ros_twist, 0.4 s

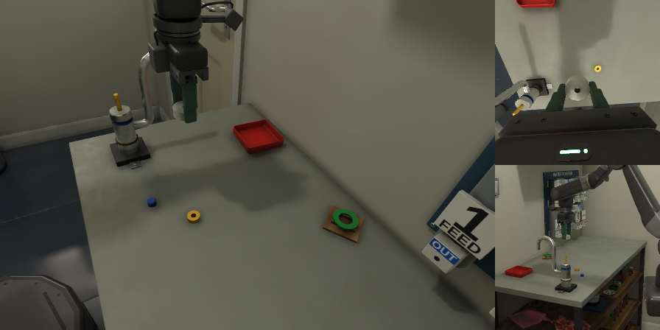R 567 -292 210, 0 0 -100, -29 -96 0, 43. Base. Camera 300 -671 481, 58 48 -66, 68 -73 7

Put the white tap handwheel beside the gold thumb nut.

twist: {linear: {x: 0.028, y: -0.170, z: -0.141}, angular: {x: 0.00, y: 0.00, z: 0.00}}
gripper: {position: 0.040}
cmd_vel: {linear: {x: 0.000, y: 0.000}, angular: {z: 0.000}}
